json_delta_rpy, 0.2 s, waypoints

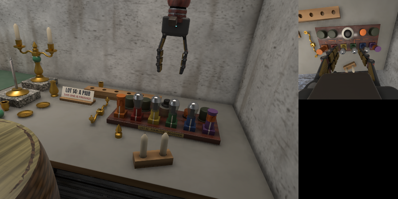R 635 -294 246, 0 0 -100, -4 -100 1, 70. Camera -91 -339 423, 90 15 -40, 19 -98 8

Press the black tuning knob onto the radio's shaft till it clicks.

{"done": true}
